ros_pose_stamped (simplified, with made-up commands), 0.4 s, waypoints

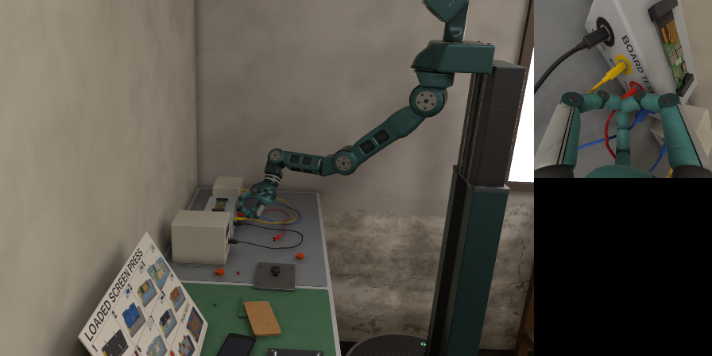R 666 -117 43, 63 2 -78, 41 -86 31, 0, tips 0 -10 137, 5 3 134, -9 5 137. Base. Camera 489 1626 791, 5 -94 -33, -100 -6 3
pose: {position: {x: 0.6663, y: -0.1173, z: 0.0430}, orientation: {x: 0.909, y: 0.253, z: 0.322, w: 0.081}}
gripper: {position: 0.0005}
thumb: {thumb_x: 0.0000, thumb_y: -0.0097, thumb_z: 0.1371}
index: {index_x: 0.0047, index_y: 0.0027, index_z: 0.1342}
middle: {middle_x: -0.0091, middle_y: 0.0053, middle_z: 0.1373}
base: {forward: 0.0000, left: 0.0000, turn_left: 0.000}

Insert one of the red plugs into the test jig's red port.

pose: {position: {x: 0.6786, y: -0.1174, z: 0.0432}, orientation: {x: 0.908, y: 0.253, z: 0.325, w: 0.082}}
gripper: {position: 0.0164}
thumb: {thumb_x: 0.0000, thumb_y: 0.0108, thumb_z: 0.1186}
index: {index_x: -0.0168, index_y: -0.0093, index_z: 0.1113}
middle: {middle_x: 0.0164, middle_y: -0.0092, middle_z: 0.1094}
base: {forward: 0.0001, left: 0.0000, turn_left: 0.000}
